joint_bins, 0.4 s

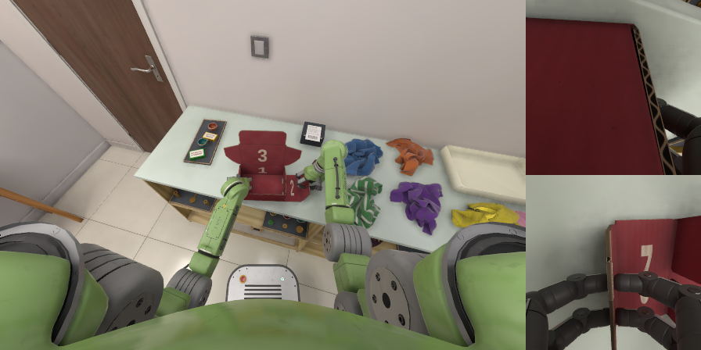R joints 7 -14 69 42 55 -121 -51, 505 -194 40, 1 22 -97, 4 97 22, 0, tips 18 -8 129, 18 7 128, -18 7 128, -18 -8 128. L joints -18 -25 40 84 6 -75 -48, 533 107 21, 61 4 -79, -1 100 4, 4, tips 19 13 130, 18 -7 130, -18 -8 130, -18 13 130. Torso joints 727. Base. Head 0 57. Camera 102 0 760, 54 0 -84, 0 -100 0

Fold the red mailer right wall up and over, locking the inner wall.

109 125 141 129 110 115 151 0 128 130 126 128 126 126 128 126 126 128 130 126 128 128 128 128 128 128 128 0 128 128 128 128 128 128 128 128 128 128 128 128 128 128 128 128 128 128
